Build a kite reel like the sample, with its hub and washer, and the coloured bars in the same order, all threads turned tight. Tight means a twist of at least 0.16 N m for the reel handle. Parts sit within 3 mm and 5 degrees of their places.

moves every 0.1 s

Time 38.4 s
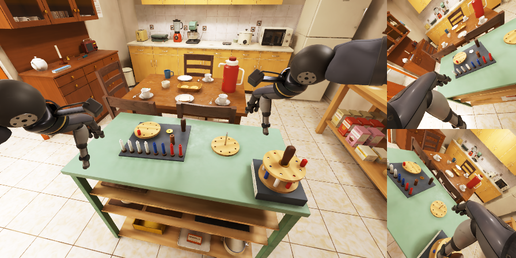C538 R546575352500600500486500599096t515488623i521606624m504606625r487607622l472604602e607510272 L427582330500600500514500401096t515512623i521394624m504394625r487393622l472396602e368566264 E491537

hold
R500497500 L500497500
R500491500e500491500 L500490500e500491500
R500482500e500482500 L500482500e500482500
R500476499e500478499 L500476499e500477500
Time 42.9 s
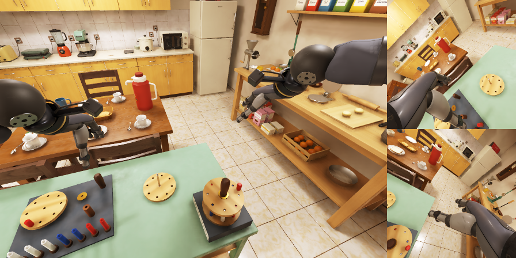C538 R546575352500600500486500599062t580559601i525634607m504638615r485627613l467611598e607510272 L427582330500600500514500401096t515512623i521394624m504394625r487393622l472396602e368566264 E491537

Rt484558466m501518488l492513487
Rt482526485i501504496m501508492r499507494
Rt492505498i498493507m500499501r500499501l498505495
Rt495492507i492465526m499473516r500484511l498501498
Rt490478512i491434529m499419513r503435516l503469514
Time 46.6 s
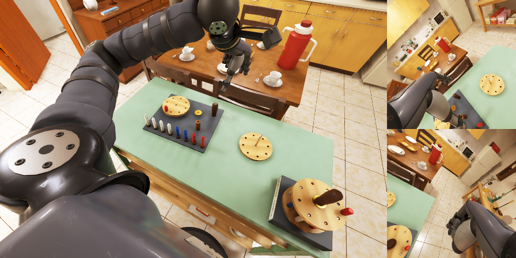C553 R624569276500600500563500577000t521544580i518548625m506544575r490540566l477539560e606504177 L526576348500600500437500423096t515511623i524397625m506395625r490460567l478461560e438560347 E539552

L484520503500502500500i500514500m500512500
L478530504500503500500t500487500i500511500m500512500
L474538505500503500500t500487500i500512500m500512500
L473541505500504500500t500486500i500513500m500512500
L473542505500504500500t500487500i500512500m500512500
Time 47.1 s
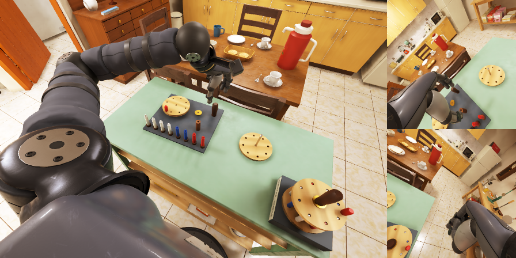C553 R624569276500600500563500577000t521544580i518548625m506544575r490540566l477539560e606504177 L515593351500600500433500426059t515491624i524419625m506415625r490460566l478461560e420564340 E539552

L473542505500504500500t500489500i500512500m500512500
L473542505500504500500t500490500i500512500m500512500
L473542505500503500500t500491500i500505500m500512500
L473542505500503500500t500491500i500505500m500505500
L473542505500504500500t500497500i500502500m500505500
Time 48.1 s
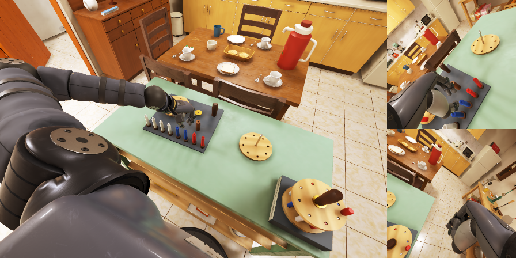C553 R624569276500600500563500577000t521544580i518548625m506544575r490540566l477539560e606504177 L488638356500600500424500435017t516469623i523438625m506437624r490460565l479461558e397559324 E539552

L498517500t499503501i500497501m500498501r500500501l500500501
L500508500
hold
hold
hold
hold
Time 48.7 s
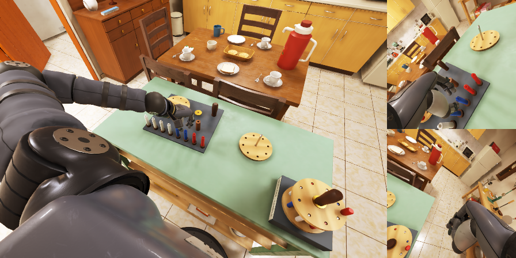C553 R624569276500600500563500577000t521544580i518548625m506544575r490540566l477539560e606504177 L488642356500600500424500435022t515471624i523435626m506435625r490460566l479461559e397560324 E539552

L500501500
L500504500
L499511499
L500516499t500495500i500505500m500504500
L500516500t500494500i500506500
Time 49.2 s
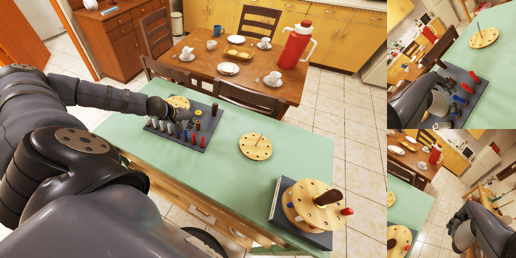C553 R624569276500600500563500577000t521544580i518548625m506544575r490540566l477539560e606504177 L488647356500600500424500435018t515470624i523437626m506436625r490460566l479461559e398562325 E539552

L499514500i500506500m500505500
L500508500t500495500i500505500m500505500
Lt500500499i500502500m501500500
L500500500t501494498i500504499m500502499r500500499l500500499
Lt501487495i499506497m500505497r500500497l500500497
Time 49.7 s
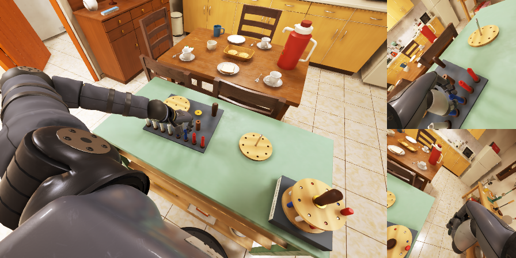C553 R624569276500600500563500577000t521544580i518548625m506544575r490540566l477539560e606504177 L487650356500600500424500435009t515465624i524442626m506440625r490460566l479461559e399564326 E539552

Lt501486496i499507497l501500497
Lt501490497i499505498r500500497
Lr500500497l501499498
Ll500500498
L500498500r500500497l500500498
L500491500r500500497l500500498
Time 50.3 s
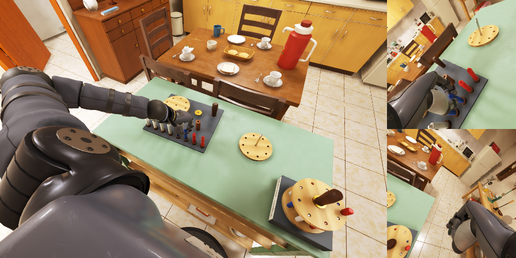C553 R624569276500600500563500577000t521544580i518548625m506544575r490540566l477539560e606504177 L487650356500600500424500435007t515463623i524443625m506440625r491460561l479460555e399564325 E539552

L501481500500501500500
L505468500r499499497l500499498
L511458501500501500500
L524458502500502500500
L537464502r500499499l500499499e519511516
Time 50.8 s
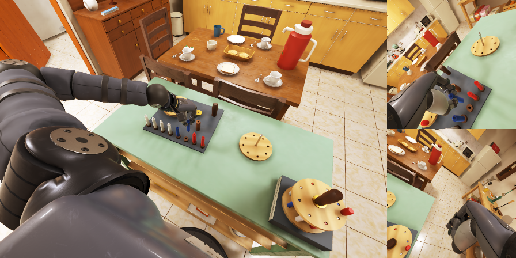C553 R624569276500600500563500577000t521544580i518548625m506544575r490540566l477539560e606504177 L493633357500600500422500437007t515463623i524443625m506440625r490459557l479459552e398561326 E539552

L547474503500502500500
L553484505
L555493504500501500500r500499499
L555497504500501500500
L555499503500501500500
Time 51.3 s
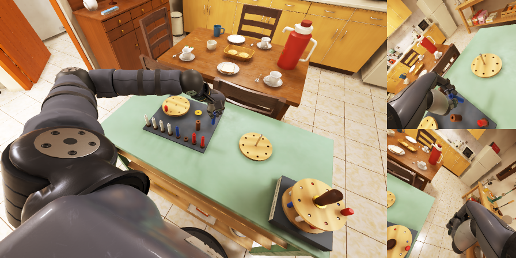C553 R624569276500600500563500577000t521544580i518548625m506544575r490540566l477539560e606504177 L521625358500600500421500439007t515463623i524443625m506440625r490458556l478459551e421574338 E539552

L555499503500501500500
L555500504501502500500m500506497r500499499
L555502504t501489496i499506498m500507497
L554506503500501500500t501487496e553508504
L553512503500501500500i499507498m499508497e552506501
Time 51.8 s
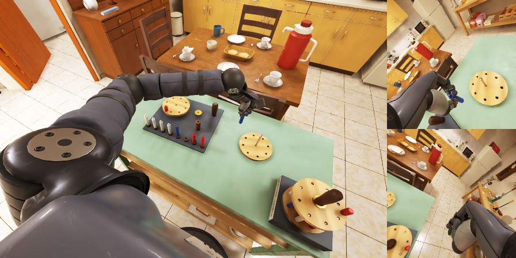C553 R624569276500600500563500577000t521544580i518548625m506544575r490540566l477539560e606504177 L551626360499600499419499441006t515463623i524444625m506441624r490457556l478459551e451582343 E539552

L549521504501502499500
L541531503t502487495
L528539502501501499500
L515542501
L505535501500501499500
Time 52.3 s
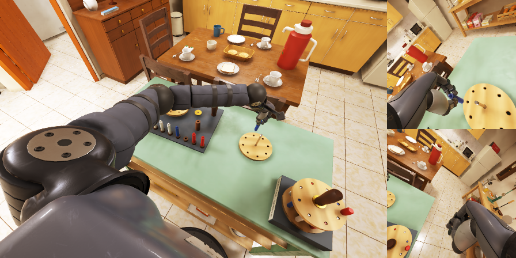C553 R624569276500600500563500577000t521544580i518548625m506544575r490540566l477539560e606504177 L571643361499600500418499443005t516463623i524444625m505441625r490457556l478459551e470589339 E539552

L500523501
L499512500t500490497i498504498m500507497
Lt500493498m501506498
hold
Li499503499
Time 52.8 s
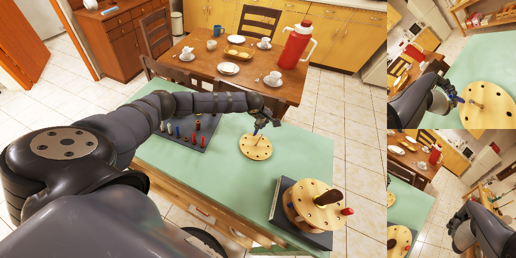C553 R624568276500600500563500577000t521544580i518548625m506544575r490540566l477539560e606504177 L571649361500600500417500444006t515463624i523444625m506441625r490457556l478459551e471591337 E539552

Lt501491497
hold
hold
L499501499503500500500
L499503498505500500500
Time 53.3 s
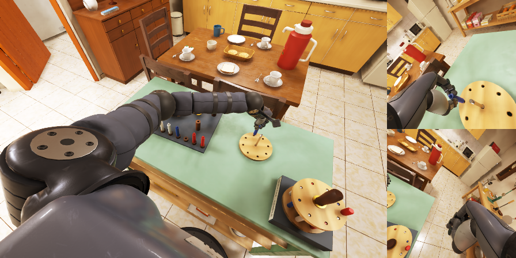C553 R624568276500600500563500577000t521544580i518548625m506544575r490540566l477539560e606504177 L571649361500600501417501444006t515463624i523444625m507441625r490457556l478459551e471592337 E539552

L500505498
L500506499
L500506500
L500505501
L500503500
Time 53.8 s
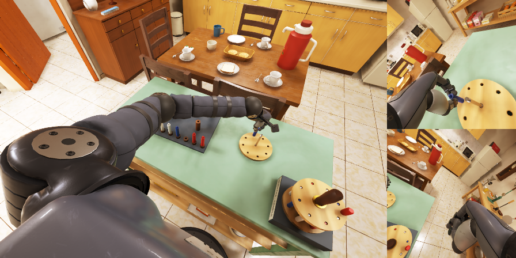C553 R624568276500600500563500577000t521544580i518548625m506544575r490540566l477539560e606504177 L571652361500600504417502444006t515463624i523444625m507441625r490457556l478459551e471593336 E539552

hold
hold
hold
L500499500t500496499i500502500m500503499
Lt499500500i500501500m500501500
L500498501t500502500i500498500m500499500
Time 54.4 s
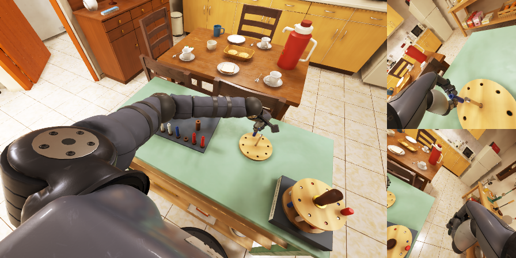C553 R624568276500600500563500577000t521544580i518548625m506544575r490540566l477539560e606504177 L571652360500600504417502444007t515464624i524444625m507440626r490457556l478459551e471593336 E539552

L500496501t500503500i500497500m500497500
L500490500t500503500i500495500m500496500
L499483500t500505500i500493500m500495500r500501502l500501502e497491505
L493474500m500497500r500503503l500501504e492486509
L485469500r500502506l500501503
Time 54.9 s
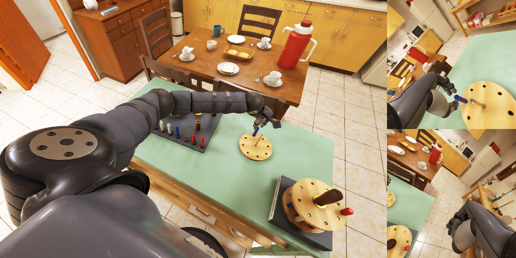C553 R624569276500600500563500577000t521544580i518548625m506544575r490540566l477539560e606504177 L570645361500600504417503444019t515470624i524436625m507435626r490458557l478459553e469590339 E539552

L470472501500499501500t500502500r500501504l501501505
L456480502499499501500r500500503l501501504
L448489502499499500500r500500502l501501504
L447494502499499500500r500500502l500500502
L447497502r500500502
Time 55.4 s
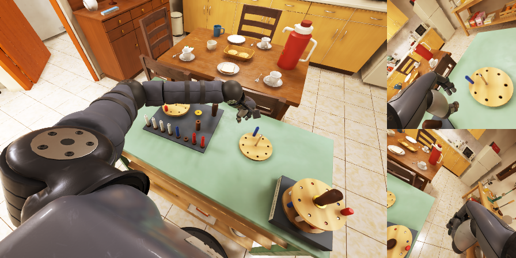C553 R624569276500600500563500577000t521544580i518548625m506544575r490540566l477539560e606504177 L547635362500600504418502442022t515471624i524435625m507435626r490460563l479461559e446585342 E539552

L448499502499499500500r500500502l500500501
L448500502499499500500r500500502e450483492
L447500502r500500502e452479490
L447500502498500500500
L447501502
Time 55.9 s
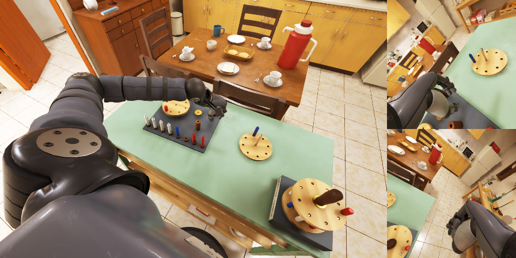C553 R624569276499600500563500577000t521544580i518548625m506544575r490540566l477539560e606504177 L518635363500600502419502441022t515471624i524435625m507435626r490460566l479461560e419575337 E539552

L447500502499499500500
L448500502
L448500502499499501500
L448501502
L448503502499499500500
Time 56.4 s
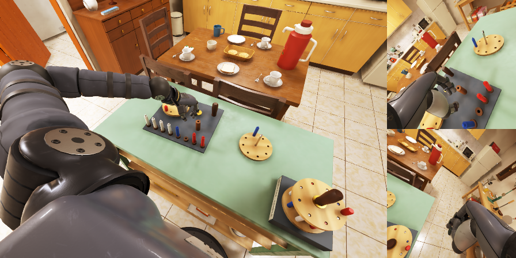C553 R624568276500600500563500577000t521544580i518548625m506544575r490540566l477539560e606504177 L489635365500600501420500440022t515471624i524435625m507435626r490460566l479461560e398560325 E539552

L449504502
L455507502499499500500
L465512502
L481515501
L494515500
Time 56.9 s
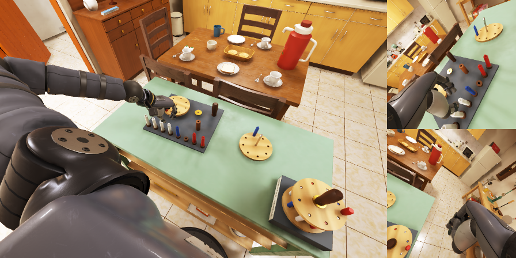C553 R624568276500600500563500577000t521544580i518548625m506544575r490540566l477539560e606504177 L468640366500600500421500439022t515471624i524435625m507435626r490460566l479461560e391549318 E539552

L500509500
hold
hold
hold
hold
